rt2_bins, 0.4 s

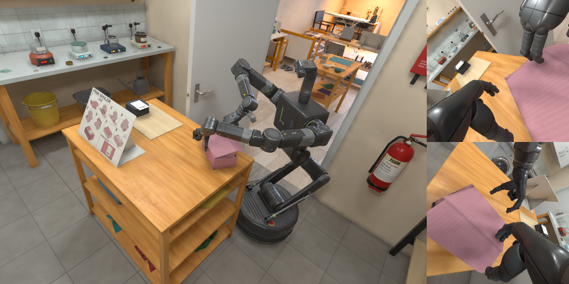R 448 -68 975, -9 -22 -97, 100 0 -9, 64, tips 15 7 124, 24 87 125, 7 86 125, -10 41 66, -21 39 60. L 631 -16 952, 0 0 -100, -7 100 0, 90, tips 15 6 124, 24 -99 125, 6 -99 125, -10 -40 66, -21 -39 60. Base. Camera 1031 1009 1807, -33 -73 -60, -94 33 11

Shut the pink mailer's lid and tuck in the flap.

0 130 138 130 137 104 127 84 128 128 128 128 128 128 128 128 128 128 128 128 128 128 128 132 147 127 96 105 151 81 128 119 128 128 137 128 128 137 128 128 128 128 128 128 128 128 128 128
